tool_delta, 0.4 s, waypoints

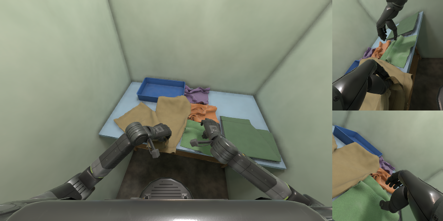R 207 545 312, 3 94 34, 9 -34 93, 49, tips 15 15 124, 21 79 126, 4 79 126, -12 79 122, -28 82 109. L -4 571 268, 9 99 6, -81 11 -58, 0, tips 14 -44 122, 16 -59 126, 3 -54 125, -13 -50 122, -27 -52 109. Base. Head 0 50. Camera 667, 0 77 64, 100 0 0

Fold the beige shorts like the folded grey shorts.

R500500500500500500499t500500500i500500500m500499500r500499500l500499500 L515486547489502524500t504474486i503521491m501508496r500500500l500499500 B500500500 E500500
